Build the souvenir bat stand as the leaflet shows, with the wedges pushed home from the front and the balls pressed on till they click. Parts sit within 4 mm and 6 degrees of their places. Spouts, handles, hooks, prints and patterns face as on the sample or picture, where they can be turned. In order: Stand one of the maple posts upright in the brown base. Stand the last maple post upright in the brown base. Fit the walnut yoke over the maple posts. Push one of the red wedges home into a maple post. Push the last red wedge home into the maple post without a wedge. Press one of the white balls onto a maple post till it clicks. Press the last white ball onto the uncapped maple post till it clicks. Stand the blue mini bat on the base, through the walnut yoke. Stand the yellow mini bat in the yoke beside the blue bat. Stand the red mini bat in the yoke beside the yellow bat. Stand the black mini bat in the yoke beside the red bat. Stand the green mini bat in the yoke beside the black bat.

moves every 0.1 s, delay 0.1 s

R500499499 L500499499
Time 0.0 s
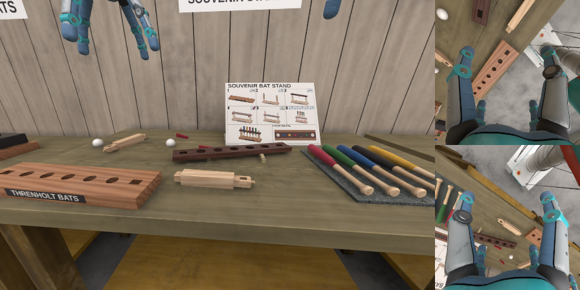C520 R529478291499600500403499523126t500427623i572500623m500572623r428500623e596437267 L456482328500600500597500476126t500573623i573500623m500427623r427500623e391442298 E513520

hold
R499499502502502500500
R498500506504505501500
R497501510506507502500
R497502515508510503500
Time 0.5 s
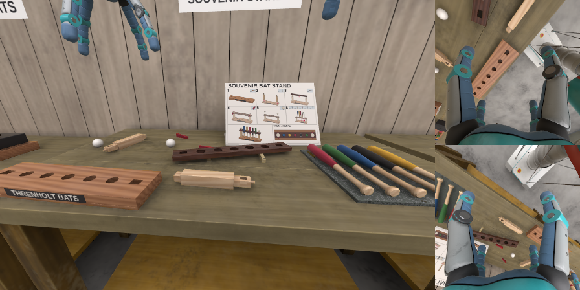C520 R528478293498600504404497528126t500427623i572500623m500572623r428500623e596437266 L456482328500600499597500476126t500573623i573500623m500427623r427500623e391442298 E513520

R497502519511513505500
R496501523514515506500
R495499527515516507500
R494497530517517510500e503497497
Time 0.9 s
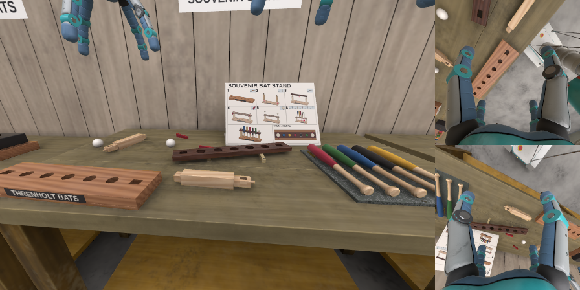C520 R526479303494597522412484545126t500427623i572500623m500572623r428500623e597437266 L456482328500600499597500476126t500573623i573500623m500427623r427500623e391442298 E513520

R494495533519517512500e505496495
R494492534520517514500e504497496
R493489535520516517500e505499496
R491485534521513519500e506499496
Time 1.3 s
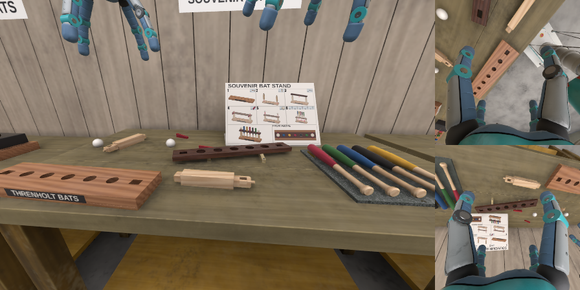C520 R524477319485585551432454557126t500427623i572500623m500572623r428500623e599435264 L456482328500600500597500476126t500573623i573500623m500427623r427500623e391442298 E513520

R490481530521510521500e506499496
R488478525520507523500e506498495
R486477519518503525500e506498495
R483477513516498525500e506498495
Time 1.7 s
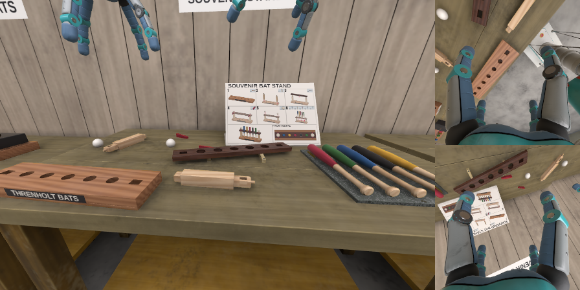C520 R519469331472562574457424548126t500427623i572500623m500572623r428500623e600435263 L456482328500600500597500476126t500573623i573500623m500427623r427500623e391442298 E513520

R481478505513494524500e506498495
R479482496510489523500e506499495
R476486487506484521500e506498494
R473490477502479517500e504496494
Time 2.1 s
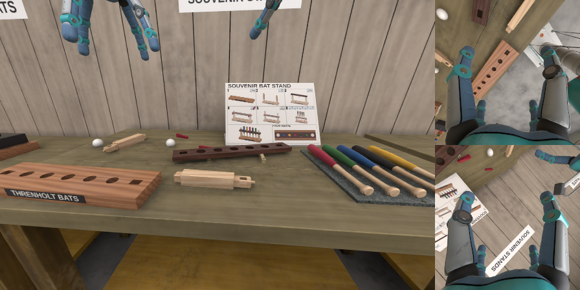C520 R510460334448532579485405529126t500427623i572500623m500572623r428500623e603434260 L456482328500600499597500476126t500573623i573500623m500427623r427500623e391442298 E513520

R470493468500475511500e501493495
R469496462498472504500e497490495
R471499458497471497500e493487495
R476504457497471491500e490486496
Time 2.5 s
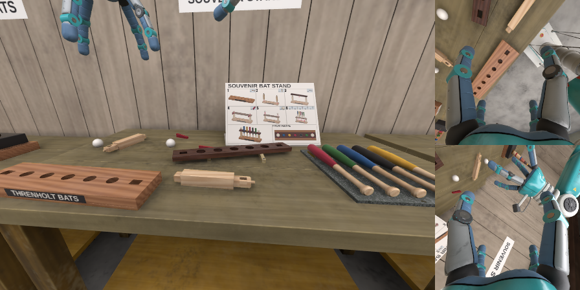C520 R497457321419521555492404525126t500427623i572500623m500572623r428500623e603430258 L456482328500600500597500476126t500573623i573500623m500427623r427500623e391442298 E513520

R483508458497474486500e488484496
R491514461496476482500e487483495
R500519465496480478500e486484494
R509522470496483476500e487485493
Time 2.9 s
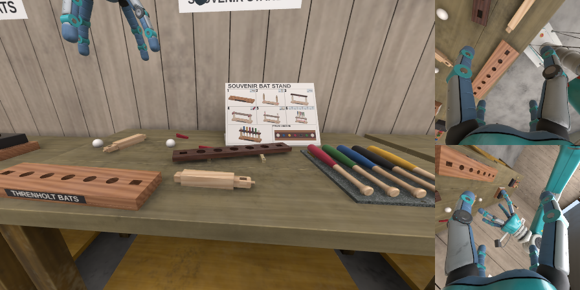C520 R490463302411541519463410522126t500427623i572500623m500572623r428500623e598424256 L456483328500600500597500476126t500573623i573500623m500427623r427500623e391442298 E513520

R517522477495487474500e487485493
R523520482496491473500e488486493
R528518487497494473500e489488493
R531515491498497473500e489489494
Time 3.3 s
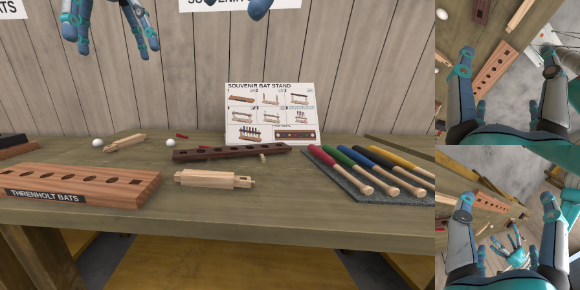C520 R497473291431572499428432516126t500427623i572500623m500572623r428500623e593417253 L456482328500600499597500476126t500573623i573500623m500427623r427500623e391442298 E513520

R532511496499499474500e489489494
R532506498499501476500e490490494
R531503500500502477500e491492494
R529500501501503480500e492493495
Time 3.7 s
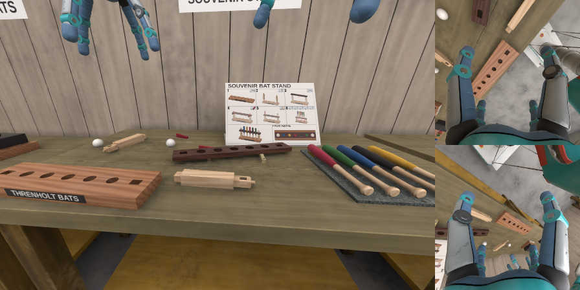C520 R512479289464593495408465516126t500427623i572500623m500572623r428500623e589413250 L456482328500600500597500476126t500573623i573500623m500427623r427500623e391442298 E513520

R525498502502504483500e493493495
R521497501502504485500e494494496
R517496501502503488500e495496497
R513496501501502491500e496497498
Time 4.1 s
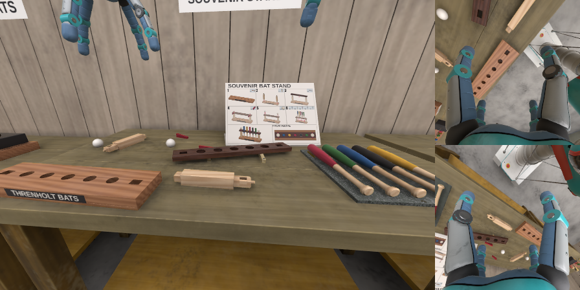C520 R524479290490599499403490521126t500427623i572500623m500572623r428500623e586410248 L456482328500600500597500476126t500573623i573500623m500427623r427500623e391442298 E513520

R508497500501502494500e497498499
R503498500
R501498499
hold
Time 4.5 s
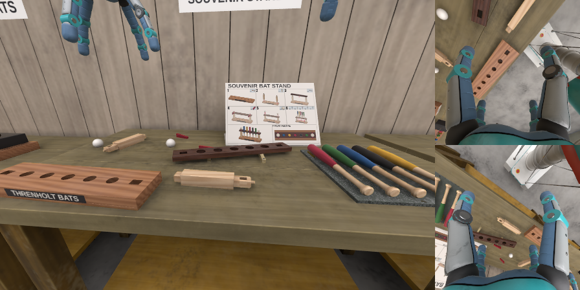C520 R529478291499600500403499524126t500427623i572500623m500572623r428500623e585409247 L456482328500600500597500476126t500573623i573500623m500427623r427500623e391442298 E513520

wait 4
R499498499
hold
hold
R500498499
hold
hold
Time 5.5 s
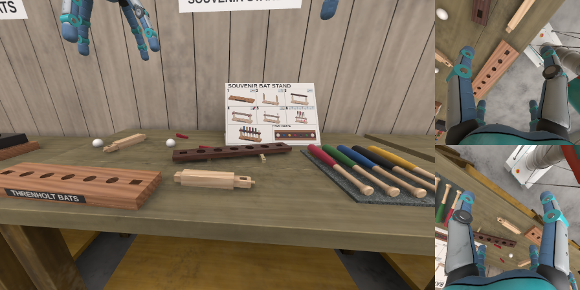C520 R529478291499600500403499524126t500427623i572500623m500572623r428500623e585409247 L456482328500600500597500476126t500573623i573500623m500427623r427500623e391442298 E513520

B508500492
B522500479
R502501503 B530499467
L503501505 B529500466
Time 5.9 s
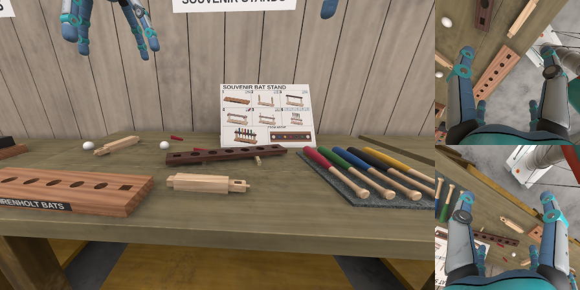C520 R528478291499600501403499524126t500427623i572500623m500572623r428500623e584409246 L456482328500600500597500476126t500573623i573500623m500427623r427500623e390442296 E513520

B519499478
L498496495
hold
hold
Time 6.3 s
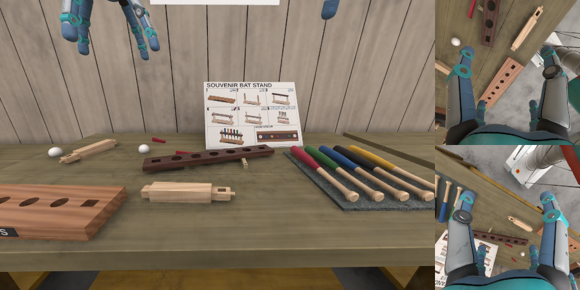C520 R529478290499600501403499524126t500427623i572500623m500572623r428500623e585409247 L456482328500600500597500476126t500573623i573500623m500427623r427500623e391442298 E513520

hold
hold
R499498498
hold
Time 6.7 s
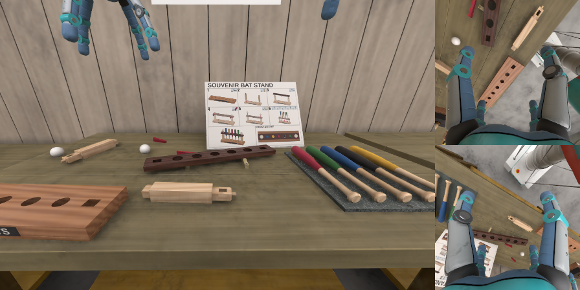C520 R529478291499600500403499524126t500427623i572500623m500572623r428500623e585409246 L457482328500600499597500476126t500573623i573500623m500427623r427500623e391442297 E513520

hold
hold
L494503504501495500500t500495500i495500500m500505500r505500500 B500500500
L486507508502488499500t500488500i488500500m500512500r512500500
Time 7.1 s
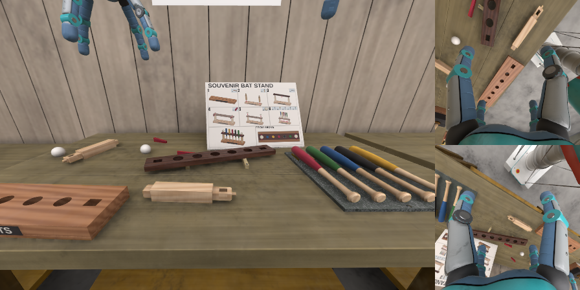C520 R529478291499600500403499524126t500427623i572500623m500572623r428500623e585409246 L456483328500600500597500477126t500573623i573500623m500427623r427500623e391442298 E513520

L477514514503479499500t500488500i488500500m500512500r512500500
L468520521503471499500t500490500i489500500m500511500r511500500
L465523524504467498500t500494500i489500500m500511500r511500500
L464524525504466497500t500495500i489500500m500511500r511500500
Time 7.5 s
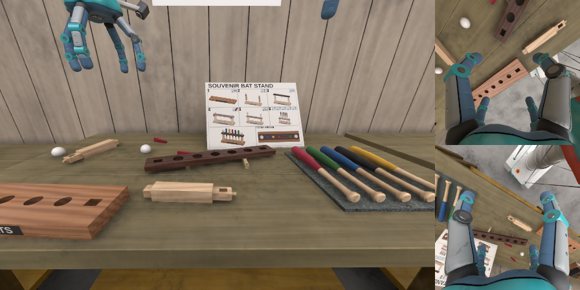C520 R529478291499600500403499524126t500427623i572500623m500572623r428500623e585409246 L443491338501600505598498518102t500558624i557500624m500443624r443500624e383446294 E513520

L463524525504466496500t500495500i489500500m500511500r511500500
L463524524504467496500t500494500i496500500m500504500r504500500
L464523524504467496500t500493500i496500500m500504500r504500500
L464523525504467495500t500492500i496500500m500504500r504500500e491505493
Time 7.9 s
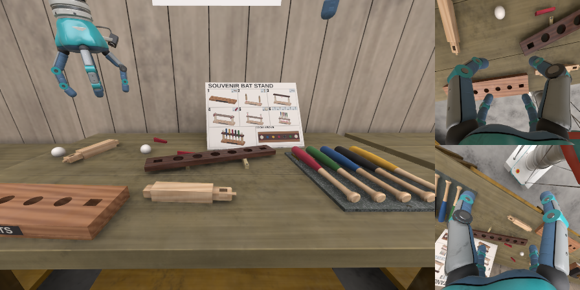C520 R529478291499600500403499524126t500427623i572500623m500572623r428500623e585409247 L430501348503599510580491559087t500552624i549500623m500451624r451500623e377450290 E513520

L464524525504467494500t500501500i494500500m500506500r506500500e492506494
L464523525504467494500t500491499i480500497m500520497r520500497
L463524525503467494500t500498500i499500500m500501500r501500500
L463523525503467493500t500497500i503500500r497500500
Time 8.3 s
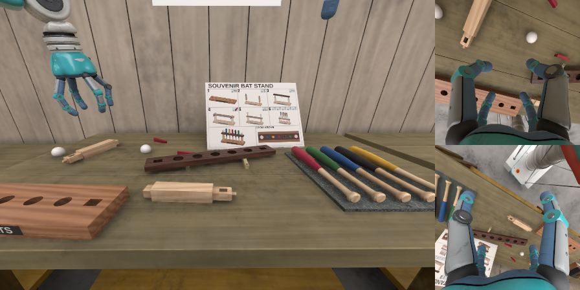C520 R529478291499600500403499524126t500427623i572500623m500572623r428500623e585409247 L412514361505598518533481592067t500544623i536500622m500464622r464500622e374455288 E513520

L464524524504467492500
L464524524504467492500
L464523524503468491500
L465524525503468491500
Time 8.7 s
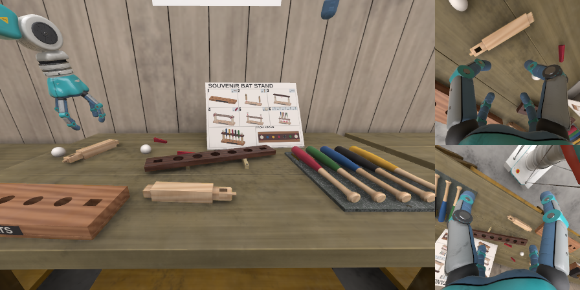C520 R529478291499600500403499524126t500427623i572500623m500572623r428500623e585409247 L398523371506597524488477597075t500545623i544500623m500456623r456500623e373459289 E513520

L468528522502471491500
L474531518502476492500
L485528510502487496500
L495521502501496499500
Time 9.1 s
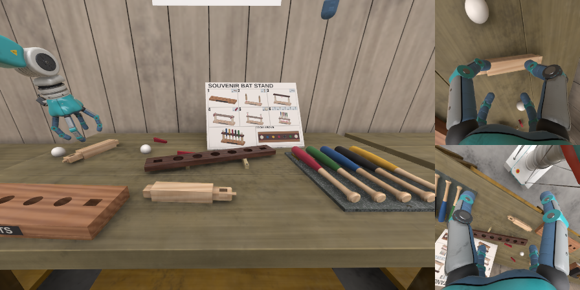C520 R529478291499600500403499524126t500427623i572500623m500572623r428500623e585409246 L386537381508595529449479583076t500545623i544500623m500456623r456500623e376468294 E513520

L500511499
hold
hold
hold
hold
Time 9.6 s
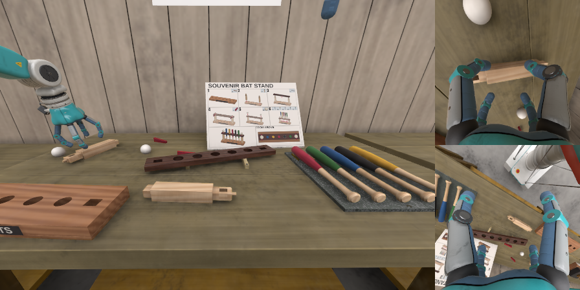C520 R529478291499600500403499524126t500427623i572500623m500572623r428500623e585409247 L385541381508595530448478582076t500545624i544500623m500456623r456500623e377471295 E513520

hold
L500497499
L500496499
hold
hold
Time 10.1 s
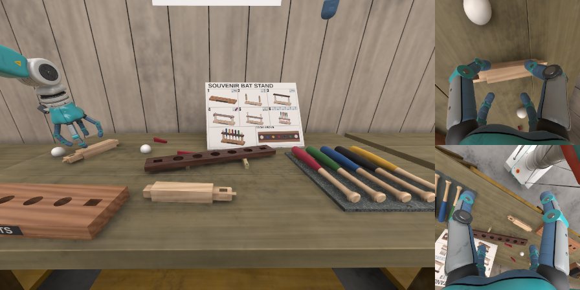C520 R529478291499600500403499524126t500427623i572500623m500572623r428500623e585409247 L385541381508595530448478582076t500545624i544500623m500456623r456500623e377471295 E513520

hold
L500504501
L500511502
L500518502499501499500
L501522502
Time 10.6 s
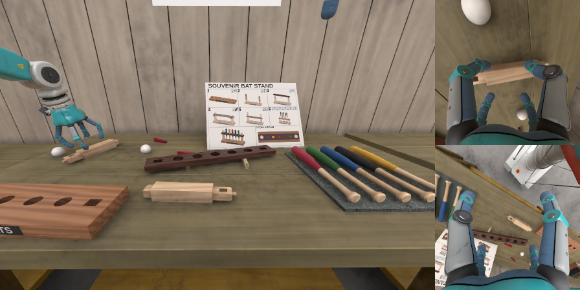C520 R529478291499600500403499524126t500427623i572500623m500572623r428500623e585409247 L385543382508595530448478583076t500545624i544500623m500456623r456500623e377473295 E513520

L500519500500500500500
L500511499
L499504499
hold
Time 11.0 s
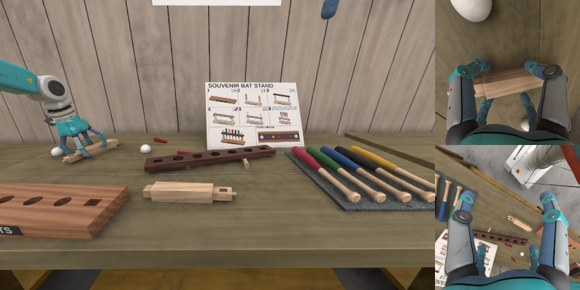C520 R529478291499600500403499524126t500427623i572500623m500572623r428500623e585409246 L385551382509595529448479583076t500545624i544500623m500456623r456500623e379478297 E513520

hold
hold
hold
hold
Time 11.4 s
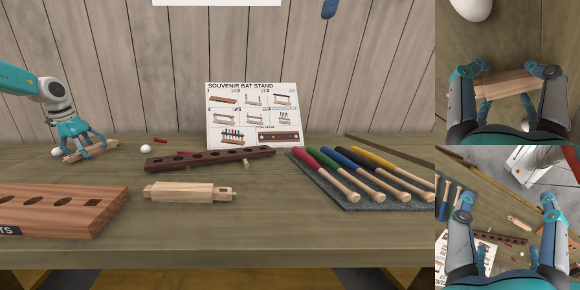C520 R529478291499600500403499524126t500427623i572500623m500572623r428500623e585409247 L385552382509595529448479583076t500545624i544500623m500456623r456500623e380478297 E513520

L501500500
hold
Lm500499500
hold
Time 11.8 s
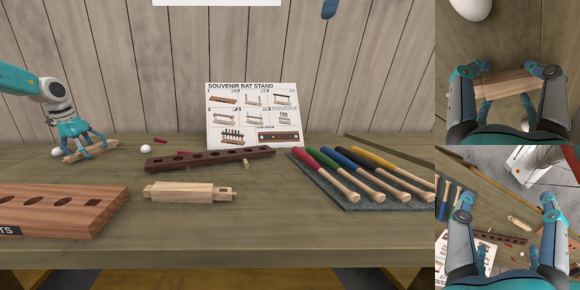C520 R529478291499600500403499524126t500427623i572500623m500572623r428500623e585409247 L385552382509595529448479583075t500545624i544500623m500456623r456500623e380478297 E513520

hold
Lt500495500i495500500m500505500r505500500
hold
Lt500495500i495500500r505500500
